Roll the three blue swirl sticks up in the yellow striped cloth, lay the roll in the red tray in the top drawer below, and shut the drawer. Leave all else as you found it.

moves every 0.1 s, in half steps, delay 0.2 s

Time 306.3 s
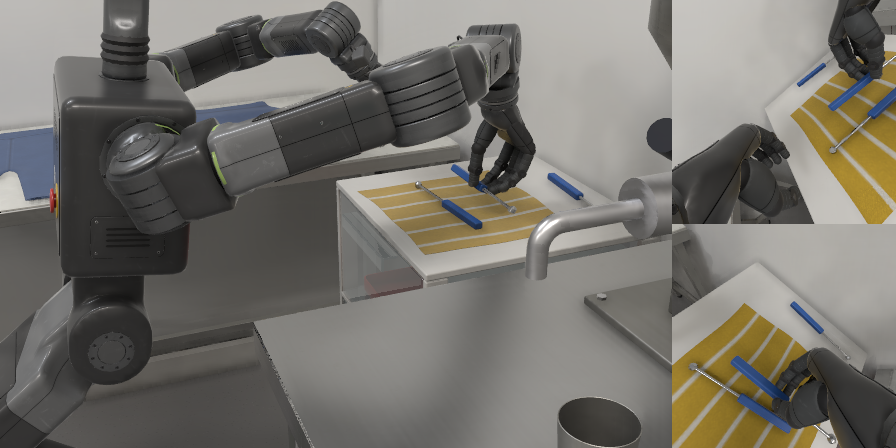C524 R552617558455589493580543541009t516536624i521561625m504559626r487554622l473555609e521560478 L521612602501600499403501475040t515480624i521426626m504426625r488425622l472423609e448581657

R496500507
hold
hold
hold
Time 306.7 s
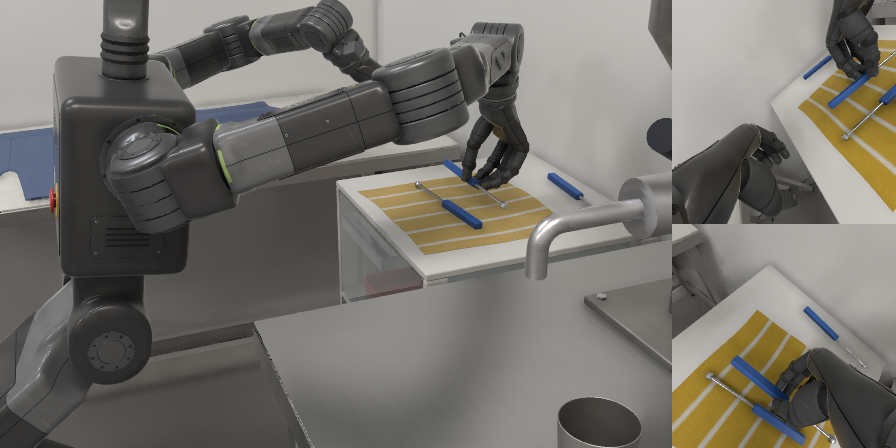C524 R551617561452587492578547542009t516536624i521561625m504559626r487554622l473555609e521562482 L519612606500600500403500476040t515480624i521426626m504426625r488425622l472423609e445581659

L498498500
hold
R501496496
hold
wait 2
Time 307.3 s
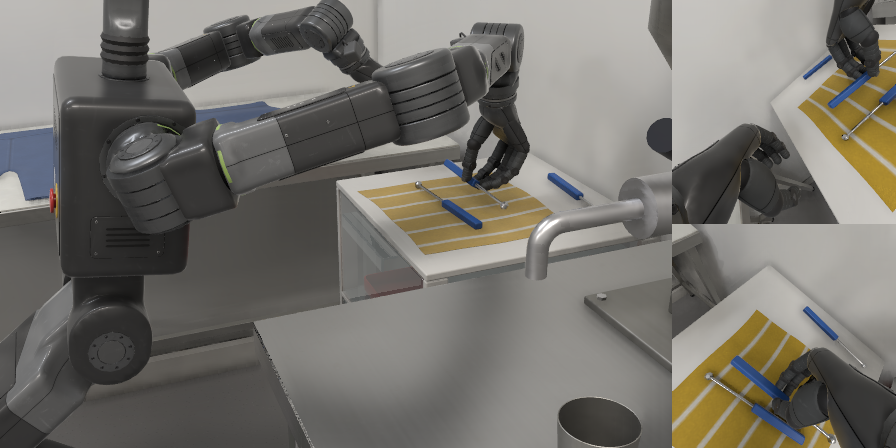C524 R551617561452588492578546542009t516536624i521561625m504559626r487554622l473555609e521562482 L519612606500600500403500476040t515480624i521426626m504426625r488425622l472423609e445581659

R489508495500498500500
R481520491498494500500
R476530490498492500500
R476530490500492500500
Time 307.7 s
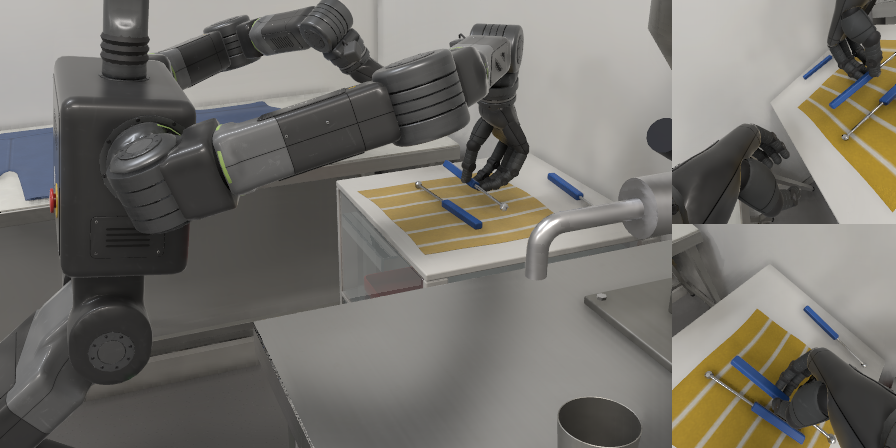C524 R550619560452588491577546543009t516536624i521561625m504559626r487554622l473555609e521562481 L519612606500600500403500476040t515480624i521426626m504426625r488425622l472423609e445581659

R483524492
R493514494
R498506500
Rt500513495
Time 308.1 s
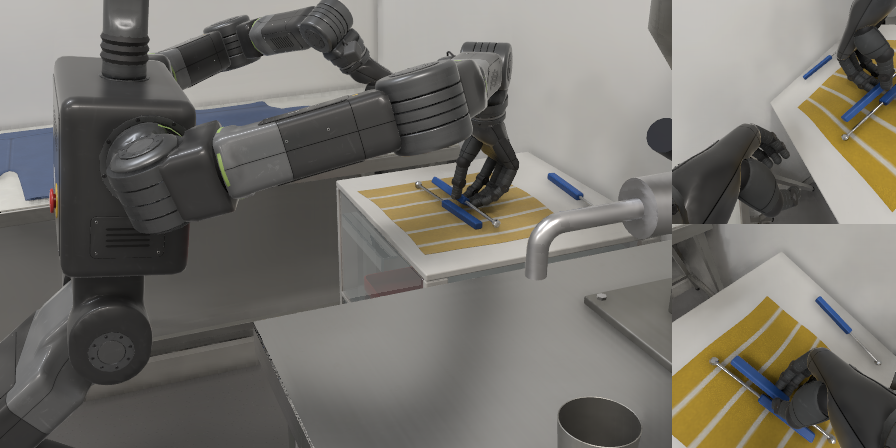C524 R547625559453587489576547546009t516536624i521561625m504559626r487554622l473555609e522564479 L519612606500600500403500476040t515480624i521426626m504426625r488425622l472423609e445581659

hold
hold
R493488494t500507498i500496499m500497499
R489478493t501500500i500500501m500499500
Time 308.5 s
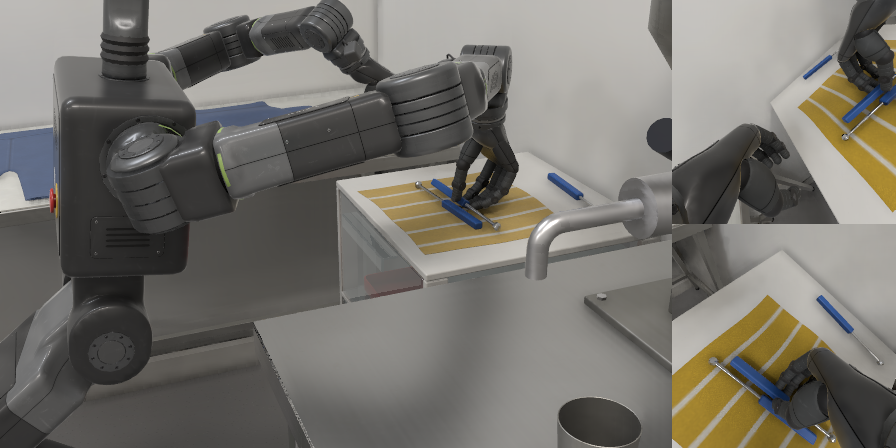C524 R547625559453587489576547546009t515536624i521561625m504559626r487554622l473555609e522564479 L519612606500600500403500476040t515480624i521426626m504426625r488425622l472423609e445581659

R489464493t500499500i500501500m500501500r500501500l500501500e493478494
R495456495t500499500i500501500m500502500r500502500l500502500
R514446501499502496500t500498500i500502499m500503500r500503500l500503500
R538444511502504490500t500498500i500503500m500503500r500504500l500504500
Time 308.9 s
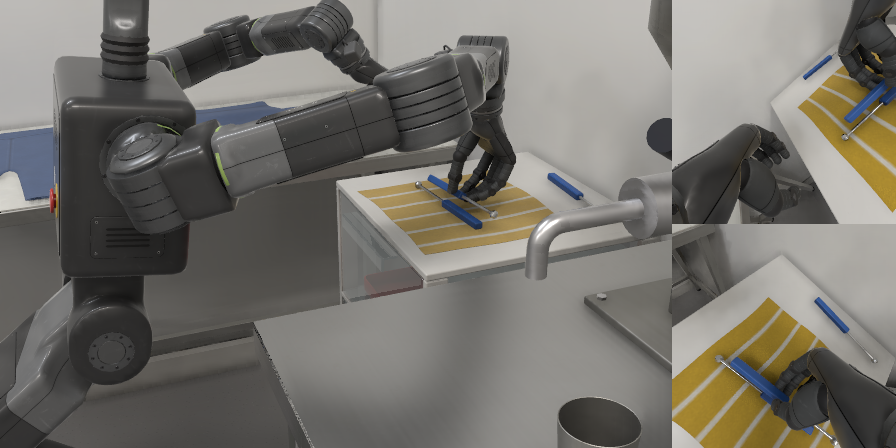C524 R545619558453588490576546546012t516534624i521562626m504560626r487555622l473556609e521561478 L519612606500600500403500476040t515480624i521426626m504426625r488425622l472423609e445581659

R570464519505510479500t500492500i500508500m500508500r500511500l501509500
R594492520507514469500t500487500i500512500m500513499r500514500l500517500
R604508519508516465500t500484500i500514499m500515499r500517500l500515501
R606510519511516464500i500509500r500513500l500513500
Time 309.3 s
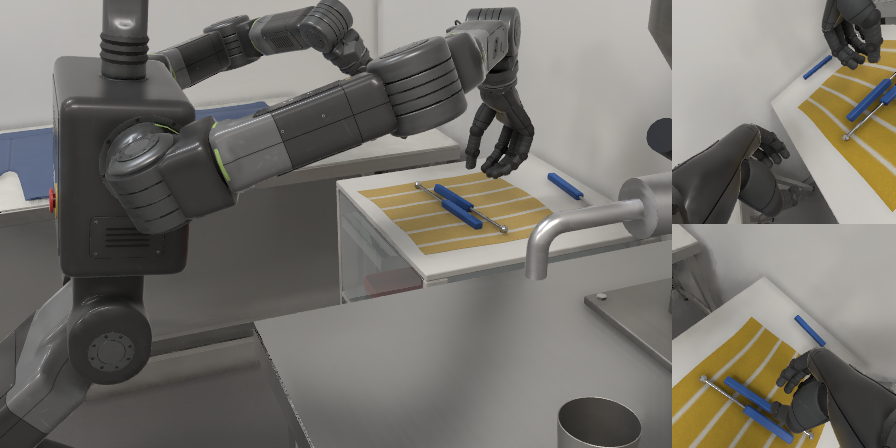C524 R559612562464593495584534542029t516526624i521571626m504569626r487566622l473567609e520559483 L519612606500600500403500476040t515480624i521426626m504426625r488425622l472423609e445581659

R603510518511516464500r500509500l500508499e502512533
R596510519508516465500r500504500l500505499
R579506515507514471500
R559506512505510479500
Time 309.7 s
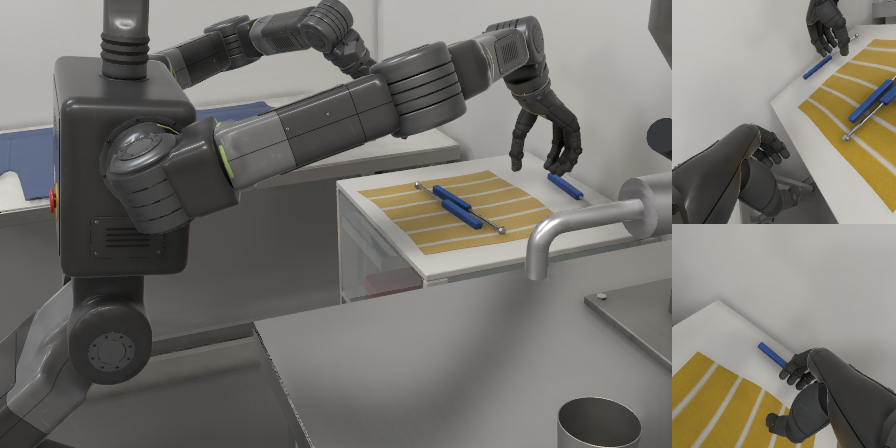C524 R583615567490599504594508532050t516515624i521580626m504579625r487580622l473581609e521561489 L519612606500600500403500476040t515480624i521426626m504426625r488425622l472423609e445581659

R534504504503506486500
hold
hold
hold
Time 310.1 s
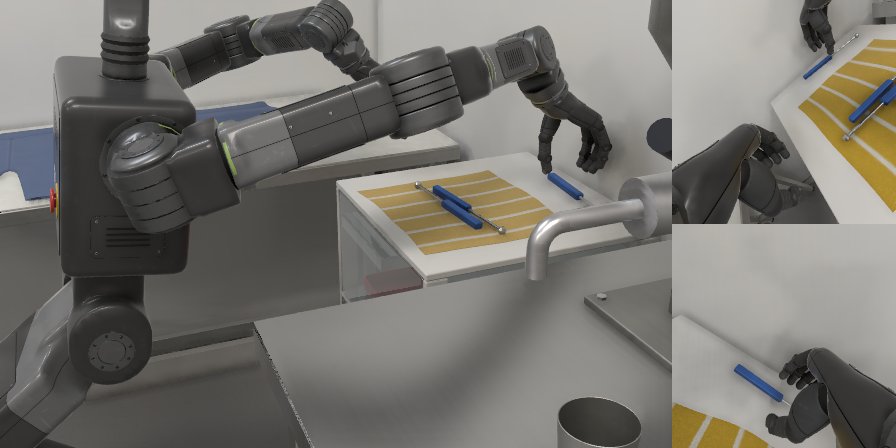C524 R590616568498600506596500529050t516514624i521580626m504579625r487580622l473581609e521564493 L519612606500600500403500476040t515480624i521426626m504426625r488425622l472423609e445581659

R500514500499498504500
R504532501498496508500
R503540503498496510500
R501536502498496508500
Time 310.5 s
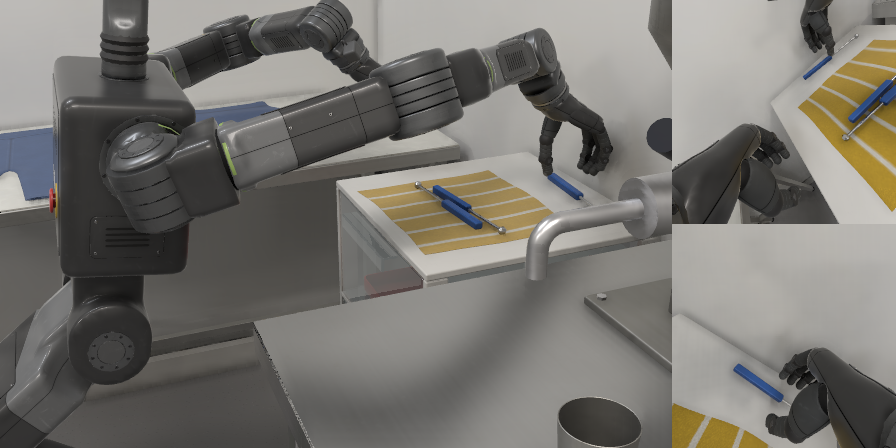C524 R590619568495600505595503530050t516514624i521580626m504579625r487580622l473581609e521566495 L519612606500600500403500476040t515480624i521426626m504426625r488425622l472423609e445581659

R500528500
R500522498
R500512498
hold
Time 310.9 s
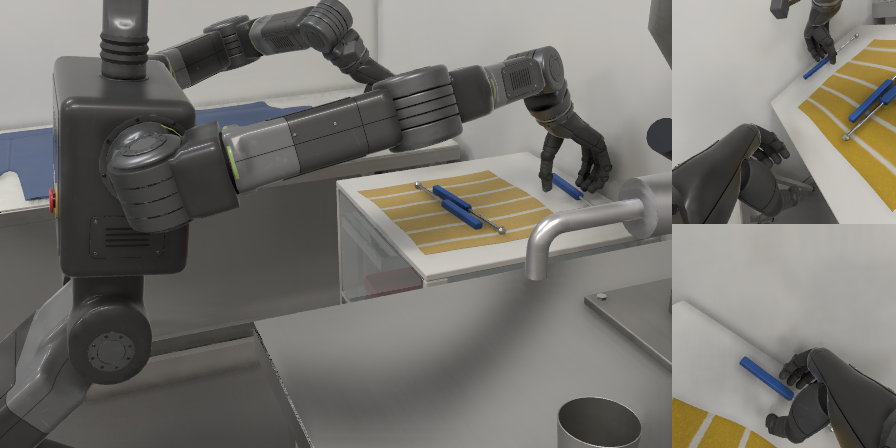C524 R590625569492600504595506532049t516514624i521580626m504578625r487580622l473581609e522570497 L519612606500600500403500476040t515480624i521426626m504426625r488425622l472423609e445581659

Rm499503500
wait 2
R498500500t499505500i500495499m500496500r500495500l500494500
R498500501
R497500503t500505500i500495500m500495500r500495500l500494500
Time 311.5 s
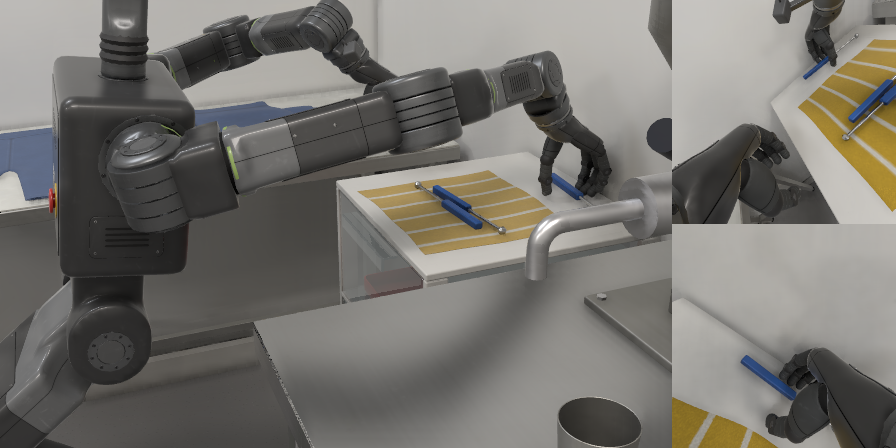C524 R590626569492600504595506532049t515515624i521579626m504578625r487580622l473581609e522570497 L519612606500600500403500476040t515480624i521426626m504426625r488425622l472423609e445581659

R495496503t500504500i500496500m500496500r500495500l500495500
R493496502t500504500i500496500m500496500r500495500l500495500
R493496504500500498500t500504500i500495500m500496500r500495500l500495500
R495498505t500504500m500496500r500495500l500495500
